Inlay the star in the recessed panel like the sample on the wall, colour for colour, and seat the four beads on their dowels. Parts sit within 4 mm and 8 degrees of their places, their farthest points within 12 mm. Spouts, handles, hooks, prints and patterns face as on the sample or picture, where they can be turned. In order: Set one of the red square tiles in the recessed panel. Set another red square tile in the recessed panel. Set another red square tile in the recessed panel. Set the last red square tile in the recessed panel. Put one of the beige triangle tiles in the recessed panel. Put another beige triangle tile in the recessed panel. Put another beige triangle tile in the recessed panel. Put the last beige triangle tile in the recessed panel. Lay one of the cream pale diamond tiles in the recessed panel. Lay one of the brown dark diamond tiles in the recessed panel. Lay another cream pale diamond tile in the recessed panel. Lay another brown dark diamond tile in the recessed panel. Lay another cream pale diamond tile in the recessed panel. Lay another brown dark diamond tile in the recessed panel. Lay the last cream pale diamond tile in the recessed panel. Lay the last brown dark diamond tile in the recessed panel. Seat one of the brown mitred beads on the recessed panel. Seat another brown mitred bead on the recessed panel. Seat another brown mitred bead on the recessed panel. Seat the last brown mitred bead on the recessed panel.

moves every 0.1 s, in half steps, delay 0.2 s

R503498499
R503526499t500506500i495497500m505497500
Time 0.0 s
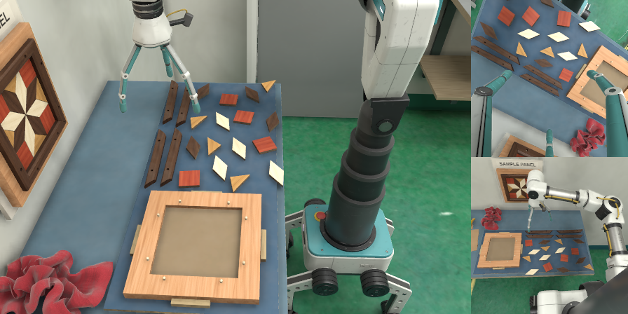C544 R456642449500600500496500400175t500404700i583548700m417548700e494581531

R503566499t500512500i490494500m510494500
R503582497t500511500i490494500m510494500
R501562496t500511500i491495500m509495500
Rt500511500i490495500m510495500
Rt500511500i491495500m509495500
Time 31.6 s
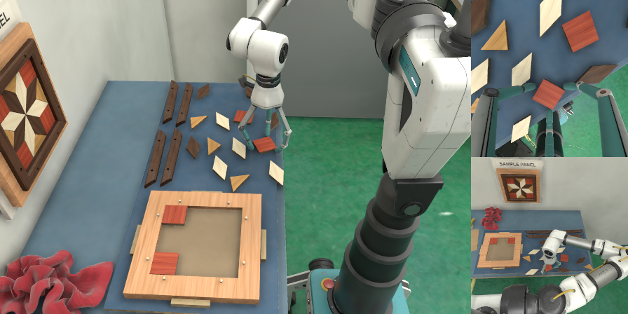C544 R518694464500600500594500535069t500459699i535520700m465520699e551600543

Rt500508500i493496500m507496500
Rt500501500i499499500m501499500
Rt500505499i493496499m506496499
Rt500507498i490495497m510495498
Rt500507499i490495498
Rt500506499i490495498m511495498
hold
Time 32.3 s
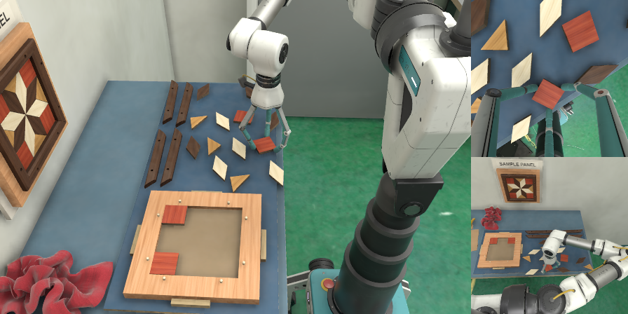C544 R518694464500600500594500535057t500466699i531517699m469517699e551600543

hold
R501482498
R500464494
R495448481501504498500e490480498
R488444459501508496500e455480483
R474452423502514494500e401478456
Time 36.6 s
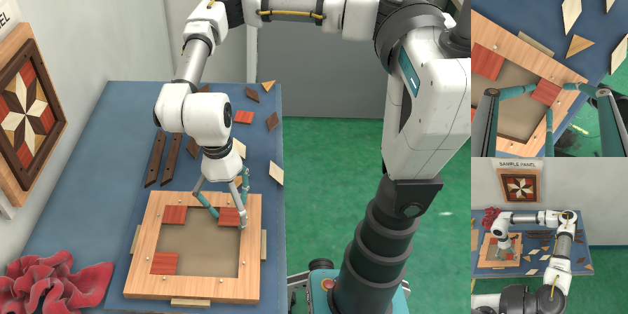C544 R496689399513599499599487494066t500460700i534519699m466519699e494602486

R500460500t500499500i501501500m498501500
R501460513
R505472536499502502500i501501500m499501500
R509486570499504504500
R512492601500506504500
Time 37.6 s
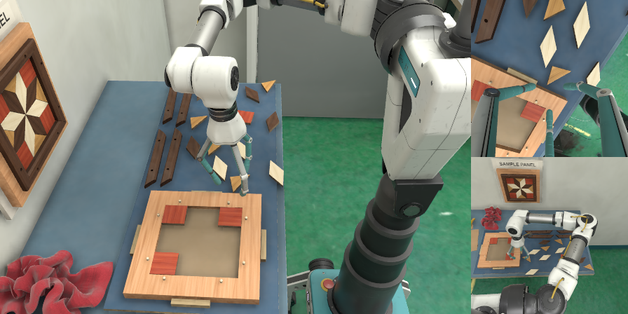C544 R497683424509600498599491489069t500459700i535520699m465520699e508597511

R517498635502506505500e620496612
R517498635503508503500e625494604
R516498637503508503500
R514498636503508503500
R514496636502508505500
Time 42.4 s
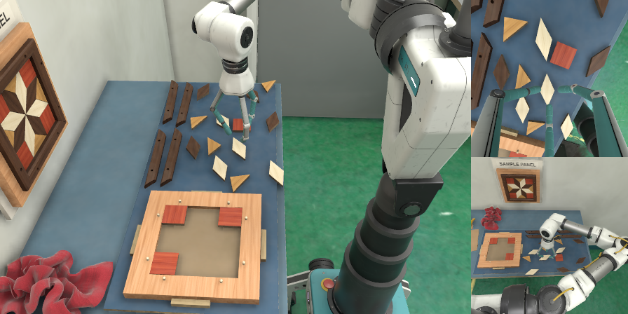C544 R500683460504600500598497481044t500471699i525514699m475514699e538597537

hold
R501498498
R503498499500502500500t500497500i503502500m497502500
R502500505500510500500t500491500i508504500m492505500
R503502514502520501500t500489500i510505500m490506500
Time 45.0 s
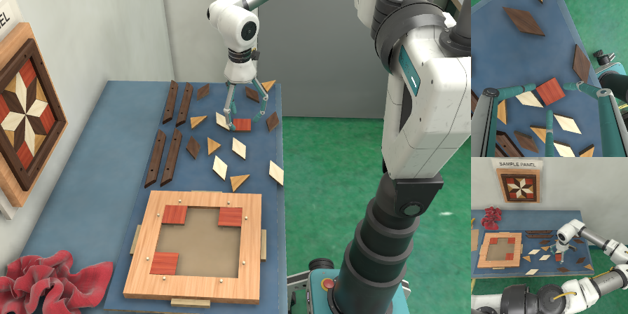C544 R501691486500600500547500412069t500459699i535520699m465520699e562600547

R501510498
hold
hold
Rt500502500i498499500m502499500
Rt500508500i493496500m507496500
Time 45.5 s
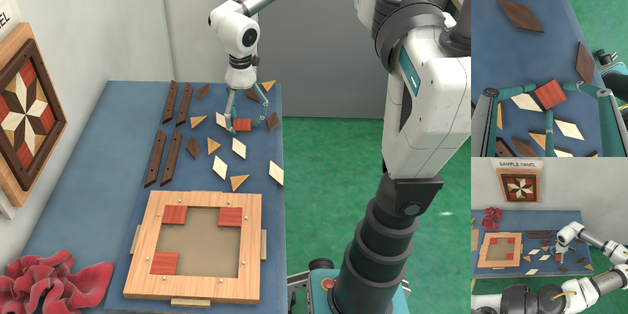C544 R501694486499600500547500412069t500459699i535520699m465520699e562601547

Rt500501500i499500500m501500500
Rt500504499i494497499m506497499
Rt500507499i491495498m509494498
Rt500508499m510494498
Rt500508499i492495499
Rt500507499m509494499
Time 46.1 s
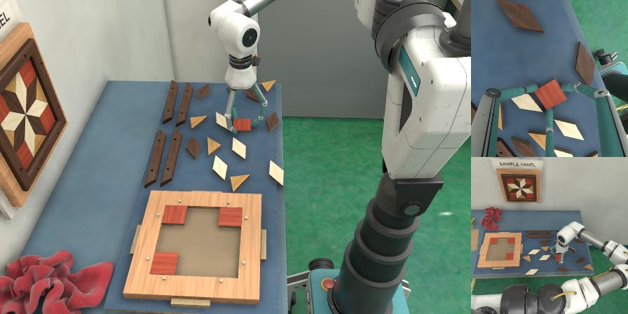C544 R501694486499600500547500412057t500465699i530517699m469519699e562601547

hold
Rm509493498
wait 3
R503498499
hold
hold
R503480499
R501462498500498500500
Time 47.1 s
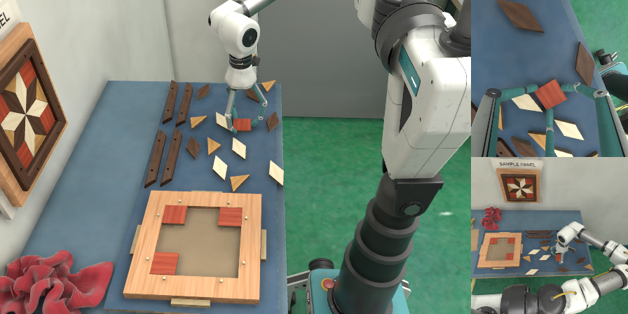C544 R501694486499600500547500412057t500465699i529517699m470518699e563601547

R500448489500490500500
R500444478500480500500e497484501
R500452461500466500500
R497462445501456503500
R498474433501450503500
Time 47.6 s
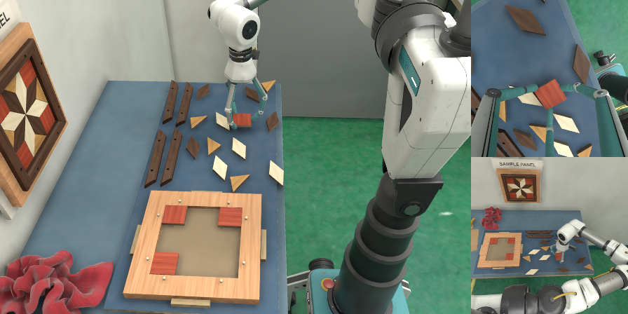C544 R501687484499600499552500415057t500465699i529517699m470518699e562598546

R496484428499448502500
R496492426499448502500
R496496426499448502500
R496496426499448502500
R496496426499448502500
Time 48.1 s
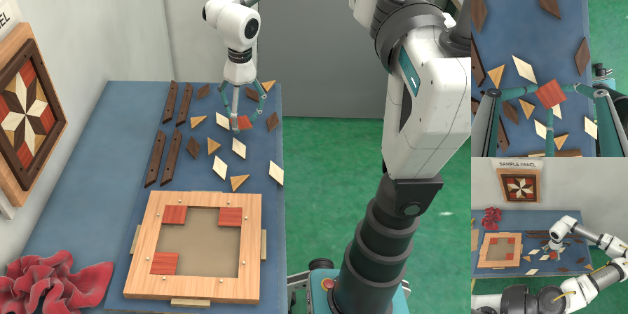C544 R500683473498600499576501435057t500465699i529517699m470518699e553598544

R496498426497448501500e444496474
R498498426497448501500
R498498426497448501500i492496498m508492498
R498498426499448504500
R496498426499448504500
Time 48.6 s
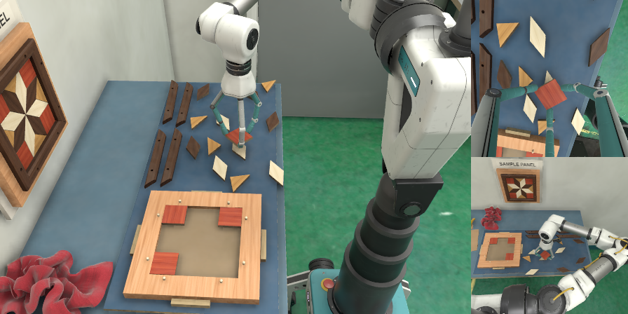C544 R499683458498600498594501466057t500465699i529517699m470518699e539597538

R496498428497448503500
R496498428497448501500
R496498428497448501500e447500458
R496498426497446501500e446496456
R496498426497446501500
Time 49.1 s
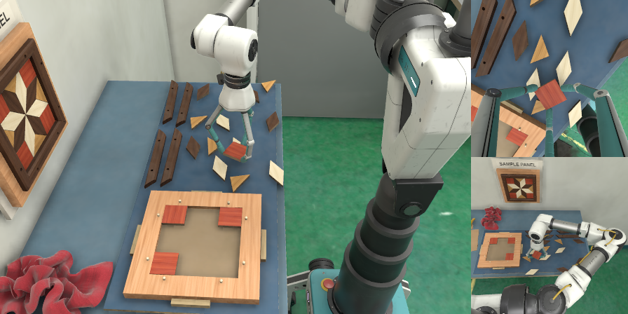C544 R498683443498600496600503505057t500465699i529517699m469517699e524598528

R496498426497448501500
R496498428497448501500i493495499m509494498
R496498428497448501500
R496498428497448501500
R496498426498448499500
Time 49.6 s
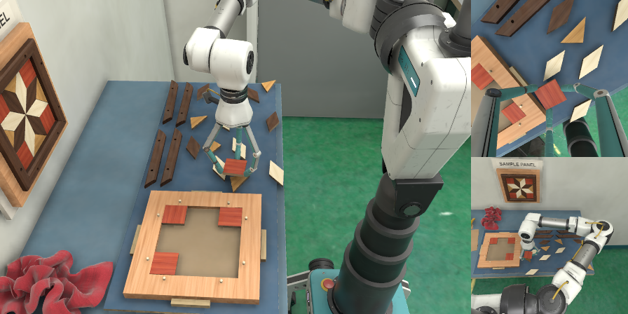C544 R497683429499600494592503538057t500465699i529517699m469518699e515597519

R496498426498448499500
R496498426498448499500
R496498428497448501500
R496496426497448501500e463500441
R496498426497448501500
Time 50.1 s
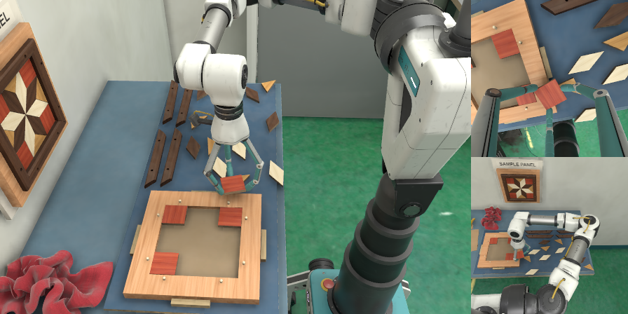C544 R496683415502600493573504568057t500465699i529517699m469518699e505598507

R495498425498448499500
R494498427498446499500
R496498428498446499500
R496498428498448499500
R496498426498448499500
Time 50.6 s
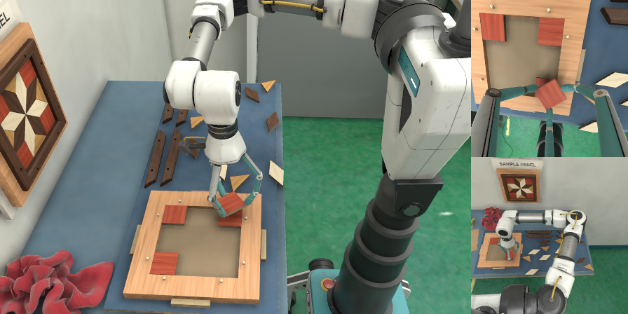C544 R494683399506600493540505592057t500465699i529517699m469518699e496599490

R495498425498448499500
R496498426498448499500
R496498426498448499500
R496498426498448499500
R495500425498448499500
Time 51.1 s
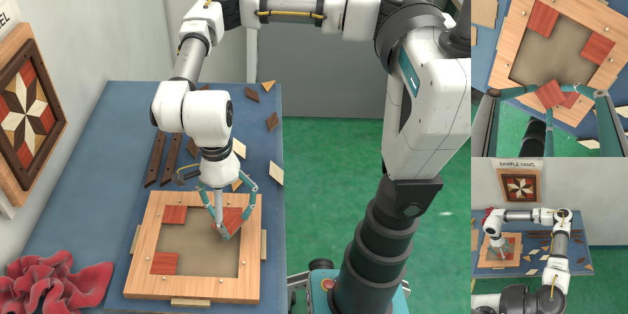C544 R493683385509599494504505600057t500465699i529517699m469518699e491601475

R495504425499448497500
R496508428499448497500
R497514441499454497500
R500516455500462500500
R501514475499476502500
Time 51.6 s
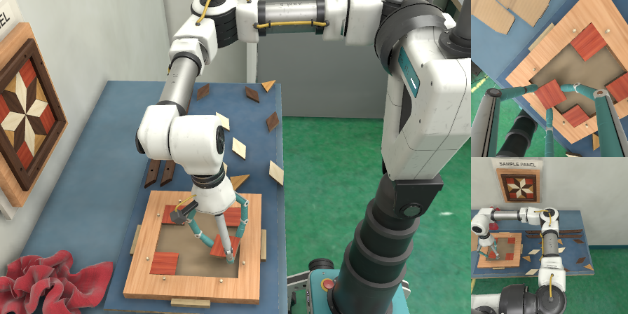C544 R492684370512599498469506595057t500465699i529517699m469518699e488603459

hold
hold
hold
R501498498500500500500
hold
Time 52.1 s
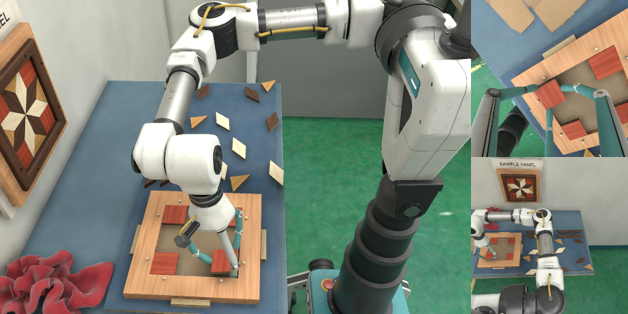C544 R492686366512599499456506589057t500465699i529517699m469518699e488604455

hold
R501502496501500498500
R501508496
R501514496501502498500
R501518496t500505499i495496499m507495499
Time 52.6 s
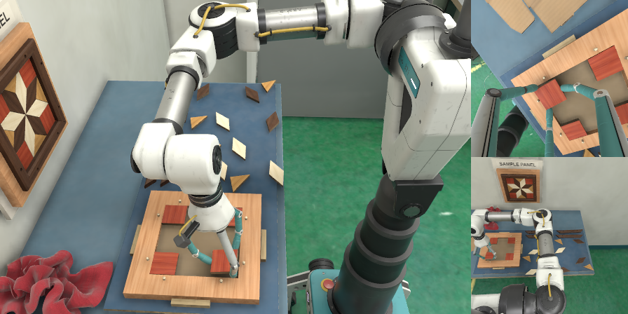C544 R492686366513599499456507589057t500465699i529517699m469518699e488604455

Rt500502500i498499500m502498500
Rt500499500i500501500m499500500
Rt500499500i501501500m499501500
R503500499t500498500i502501500m499501500
Rt500498500i502501500m498501500
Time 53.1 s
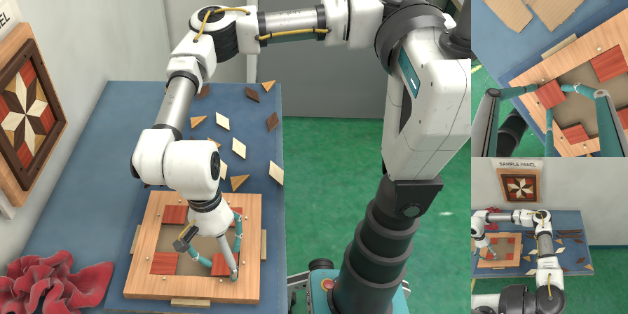C544 R492689366513599499457507590060t500463699i530518699m468519700e488606455

hold
Ri503501500
R503498499
R510498497i502501500
R516498498
R516498498
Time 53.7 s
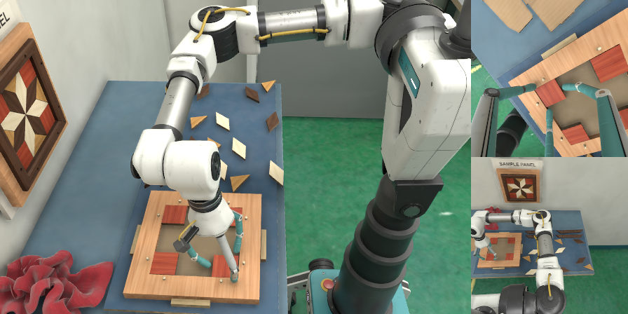C544 R492689366513599499457507590065t500461699i534519699m466520700e488606455

hold
hold
hold
R501496498
R499492497
R496476499
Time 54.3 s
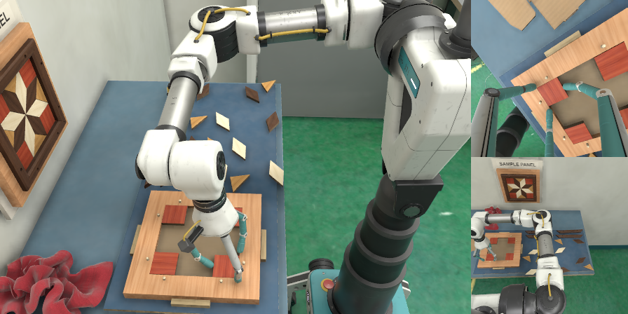C544 R494689366513599499457507590066t500461699i534520699m466520700e488606455

R497462501t500502500i498499500m502499500
R499462515502498501500t500508500i493496500m507496500
R500472534t500511500i490494500m510494500
R495486569501496503500t500505500i495497500m505497500
R489492601500496504500t500504500i494497499m506496499e510482602
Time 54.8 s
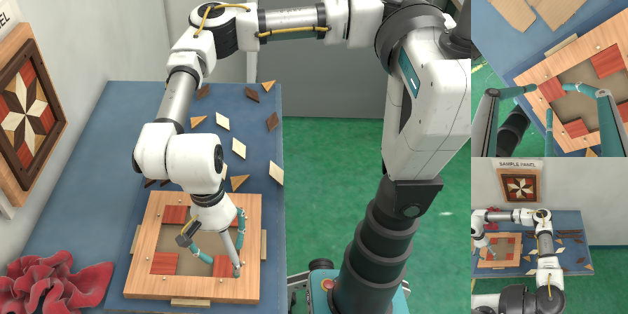C544 R493684367513599499456506590055t500467699i530517699m470517700e488603457

R487496623500494506500t500502500i498499500m502499500
R487496634500494506500i498499500m503499500
R488496637500494504500t500506499i493496499m507496499
R488498637500494504500t500501500i499499500m501499500
R488498637502494505500t500505499i494497498m506496498
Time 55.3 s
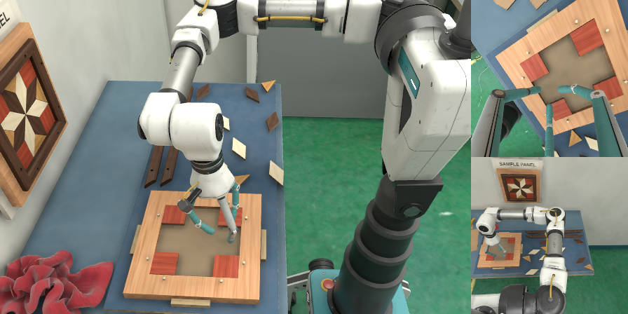C544 R491683386510599499453505588042t500473699i524514699m477513699e490600474

R486498636502494505500t500498501i502501501m497502501
R486498636502494505500m497502501
R486498636500494504500e572488618
R486498636500494504500
R488498637500494504500
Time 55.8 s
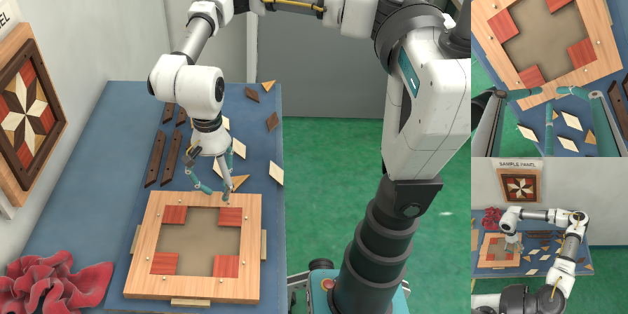C544 R487683414506600500450504586036t500475699i521512699m479512699e500599500

R488498637502494505500
R488502637502494505500
R486508636502494505500
R486516630500494504500
R491528608500494504500
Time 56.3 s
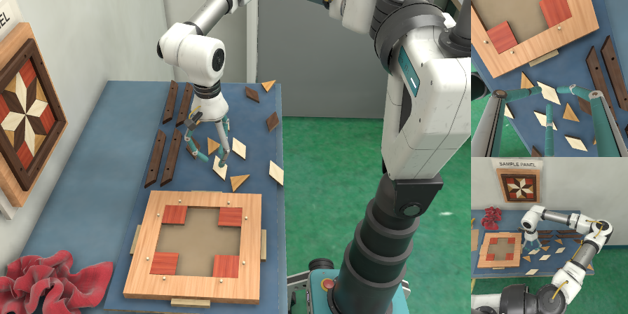C544 R484683442503600500446502584038t500474700i522512700m478513700e517597522

R493534579e559508542
R497528546
R499516519
hold
R501500498
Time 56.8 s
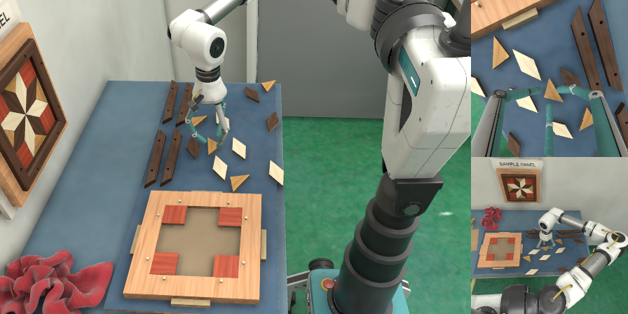C544 R482689463500600500443501582038t500474700i522512700m478513700e532599534

hold
hold
R497504501
R495510502
R495518502
R497520501
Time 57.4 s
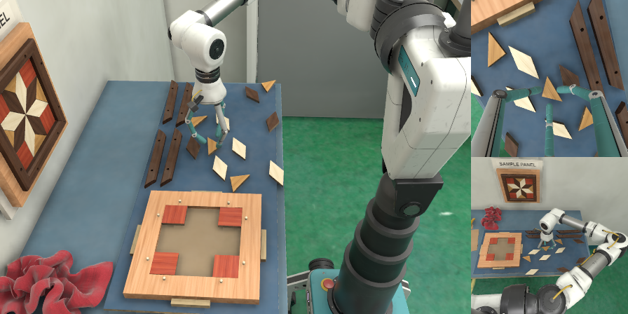C544 R481689463500600500443500582038t500474700i522512700m478513700e532599534

R500518500
R501514498
hold
hold
Ri501501500
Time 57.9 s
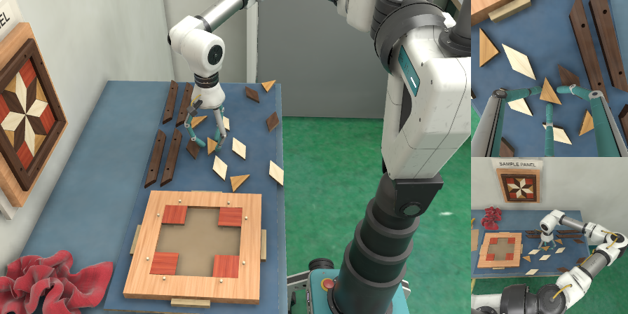C544 R480694464500600500443500582038t500474700i521512699m478513700e532601533

Rt500503500i498499500m502499500
Rt500509500i492496500m507496500
Rt500502499i498499499m502499499
Rt500506498i493496498m508495498
R503498499t500507498i490494497m510494497
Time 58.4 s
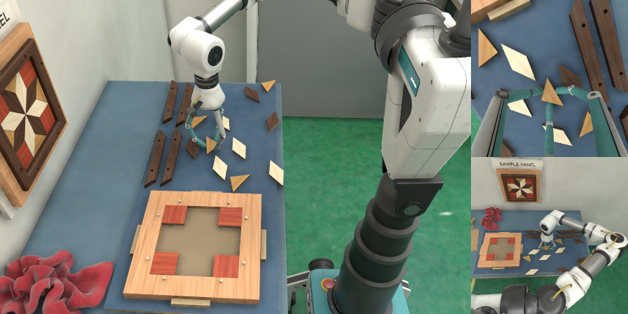C544 R480694464500600500443500582030t500479700i518511700m481511700e532601533

hold
hold
Rt500506498i491495497m509496497
hold
hold
R501480496
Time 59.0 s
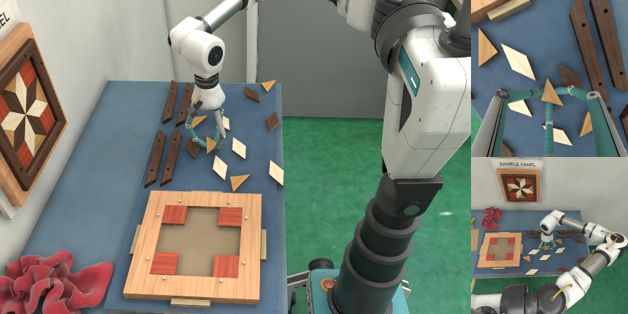C544 R480694464500600500443500582027t500480699i517510699m483510699e532601533

R500464494
R497448480501502503500
R492446459500502504500
R483452423500504506500
R474462389500506506500e422484440
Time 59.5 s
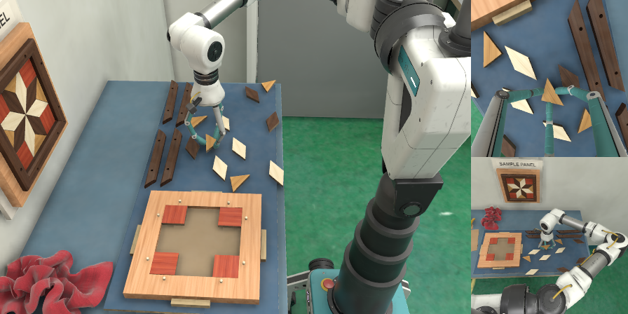C544 R480690463500600500443500582027t500480699i517510699m483510699e532599533

R466474365500506506500
R464484353501506509500
R464492349501506509500
R464496349499508508500
R464498349499508508500
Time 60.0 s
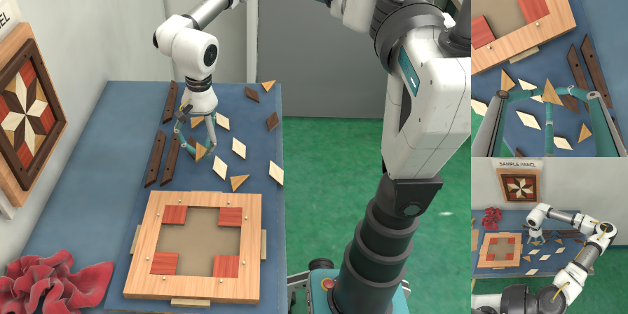C544 R474683440495600500447497585027t500480699i517510699m483510699e512597517

R463498351498508510500e424500381
R465498352498506510500
R465500352498506510500
R465504352499506508500
R467508357501506509500
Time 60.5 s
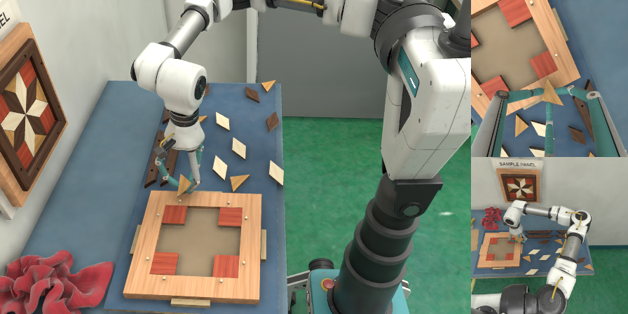C544 R466683410490599501451494587027t500480699i517510699m483510699e496597491

R473514380501506509500
R481518411499506508500
R490514449
R496508477
R500502494499500502500
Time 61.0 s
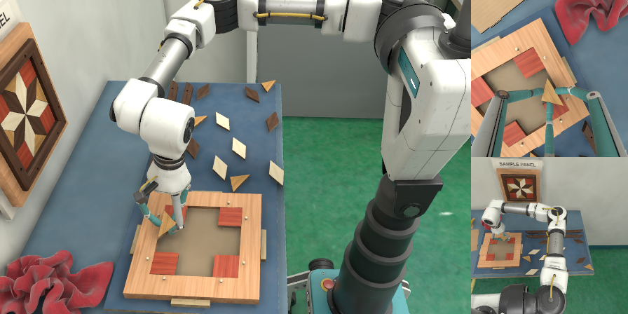C544 R459685386485599502455492589027t500480699i517510699m483510699e490599470

hold
hold
hold
R501504498
R501508498500498500500
R501514498
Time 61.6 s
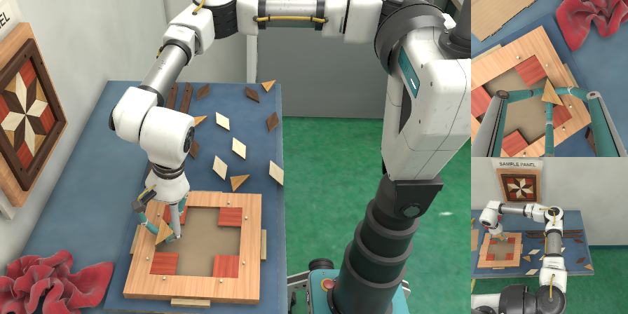C544 R459686384484599501456492589027t500480699i517510699m483510699e489600469

R503516497t500504499i492496497m507497498
R503512497t500501499i497499499m502499499
Rt500499500i501500500m499500500
Rt500499500i501501500m499501500
Rt500498500i502501500m499501500
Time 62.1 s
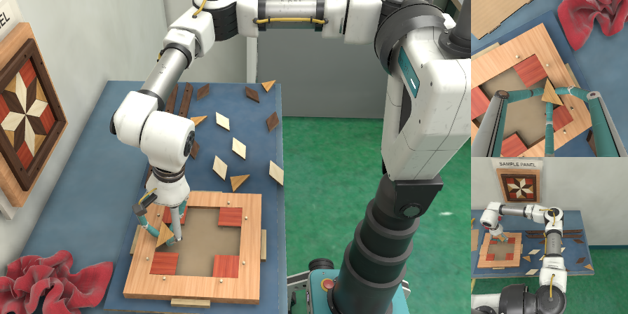C544 R459689384484599501455492589029t500479698i518511699m482510699e489601469

Rt500498500i502501500m498501500
R501498498
R492498499i502501500
R485498499t500499501m499501500
R485498499t500498501
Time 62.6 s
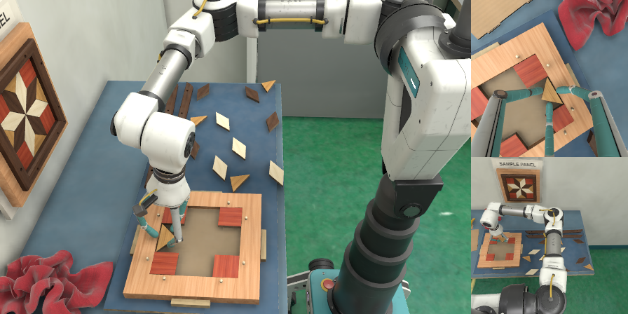C544 R459689384484599501455492589034t500477699i520512699m480512699e489601469

R492498499
hold
hold
R504496500
R507492498
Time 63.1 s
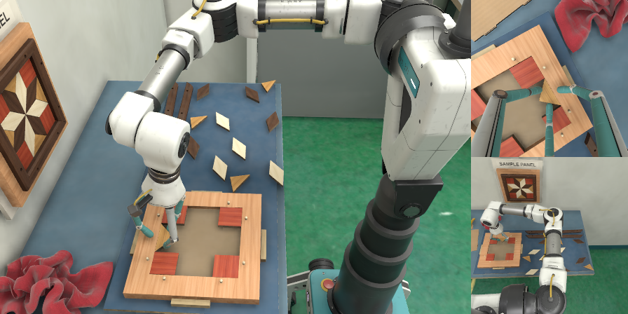C544 R456689384484599501455492589037t500475700i522513699m479512699e489601469

R507476498
R506460500t500499500i501500500m499501500
R509460514500508500500
R517470534501514498500
R532484568501524498500
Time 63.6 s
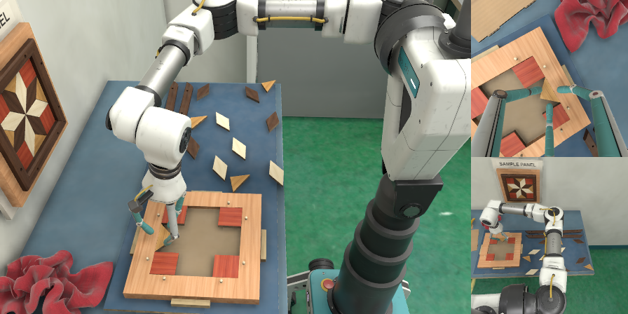C544 R457685385484599501456492589039t500474700i522513699m478513699e490599470

R543490600500530496500
R556494622500534496500
R560496634500536496500e545490622
R562496635500538496500
R562498635500538496500
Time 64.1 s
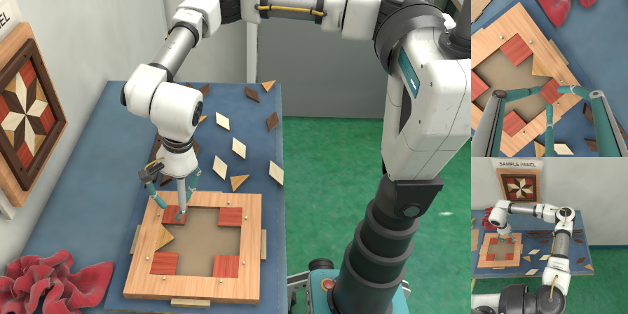C544 R465683404486599503474493596039t500474700i523513699m478513699e495597488

R563498636500538496500
R561498637500536496500
R561498637500536496500
R561498637500536496500
R562498635500536496500
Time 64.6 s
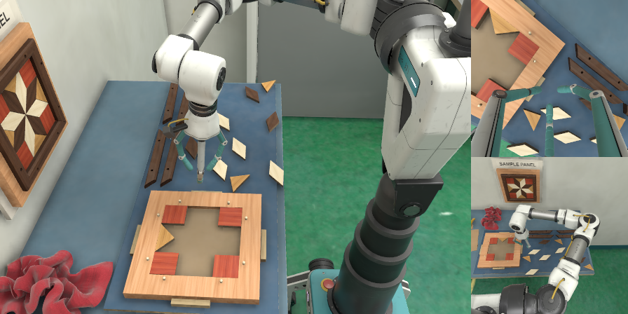C544 R477683432489599505499495600039t500474700i523513699m478513699e509596513

R562498635498536495500e622498607
R562498635498536495500
R561498637498538495500
R561498637499538497500
R561496637499538497500
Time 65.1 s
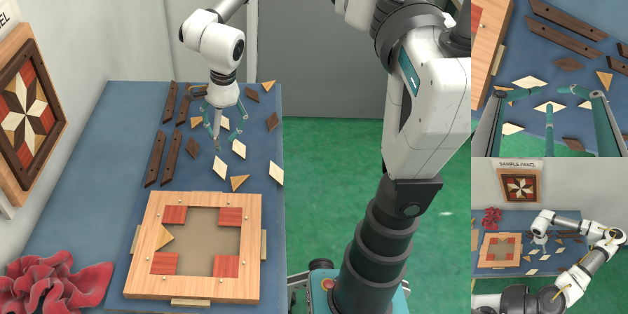C544 R490683460494600505524496597039t500474700i523513699m478513699e534596535

R562498635499536497500
R562498635497536497500
R561498637497536497500
R563498638497536497500
R563496638497536497500
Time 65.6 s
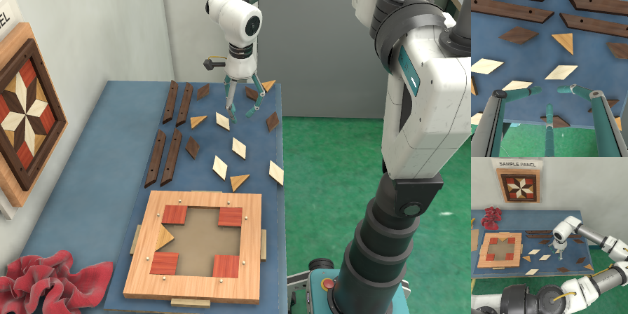C544 R502683488497600504548498588039t500474700i523513699m478513699e566598547

R561496637499536497500
R561498637498536499500
R561500637498536499500e631510488
R562508635496536499500e620512484
R559516630496536499500e602512481
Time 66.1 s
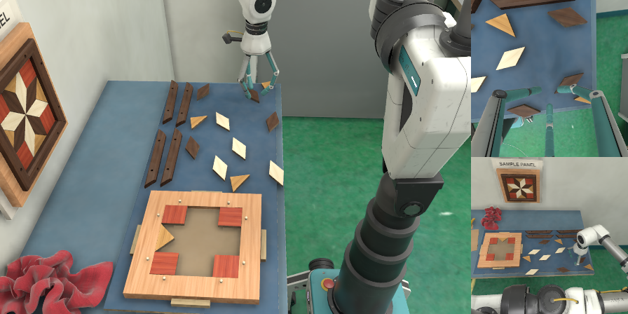C544 R514683516499600502568499573039t500474700i523513699m478513699e596598548

R548528609498532499500e570508484
R537536581498528499500
R523530545
hold
hold
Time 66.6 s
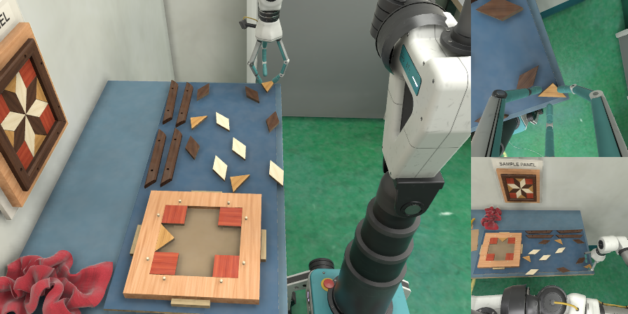C544 R523688537500600499582501557039t500474700i523513699m478513699e610600546

R503498499
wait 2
R498502493502500501500
R498510489
R498518489
R498522493
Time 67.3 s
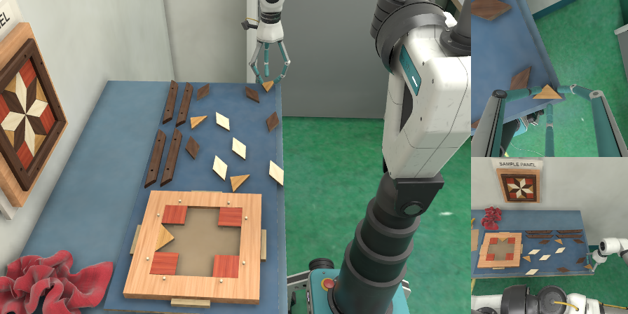C544 R523690537500600500583500556039t500474700i523513699m478513699e611600546

R500518496
R501514498
hold
hold
hold
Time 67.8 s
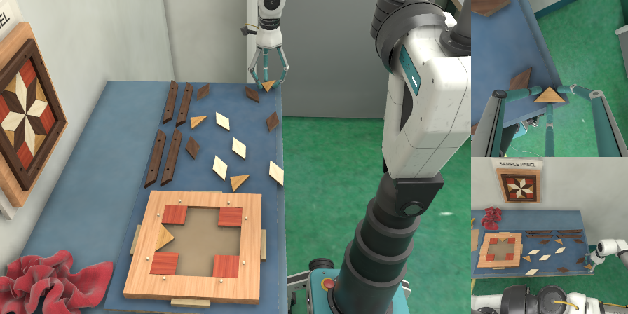C544 R523694537500600500583500556039t500474700i523513699m478513699e609600546

Rt500503500i498499500m502499500
Rt500509500i493496500m507496500
Rt500501500i498499500m501499500
Rt500505498i493496498m507496498
Rt500508498i490495497m510494497
Rt500508498i490495497
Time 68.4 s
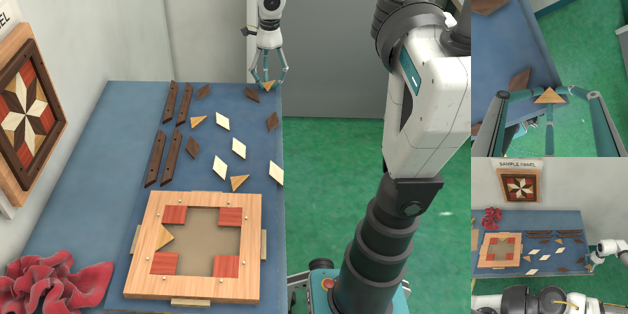C544 R523694537500600500583500556031t500478700i519511699m481511699e609600546

hold
hold
R501480498m510494497
R501462496500498500500
R496448481501490498500
